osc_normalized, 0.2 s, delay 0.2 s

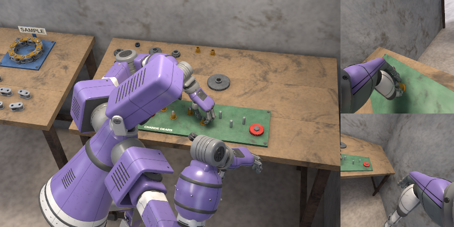R 320 -364 307, 0 0 -100, 100 0 0, 96, tips 15 -12 123, 21 106 124, 4 106 125, -13 107 122. L 462 69 40, 0 0 -100, -47 88 0, 17, tips 14 -31 124, 24 -63 125, 6 -63 125, -10 -43 56. Base. Camera -134 -956 1390, 27 61 -74, 88 -47 -6

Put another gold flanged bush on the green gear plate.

[0.000, 0.000, 0.000, 0.000, 0.000, 0.000, -1.00, 0.000, 0.000, 0.000, 0.000, 0.000, 0.000, 0.000, 0.000, 0.000, 0.000, 0.000, 0.000, -0.002, 0.071, 0.111, 0.000, 0.000, 0.000, 0.27, 0.000, 0.000, 0.000, 0.000, 0.000, 0.000, 0.000, 0.000, 0.000, 0.000, 0.001, 0.017, 0.000, 0.000, 0.000]
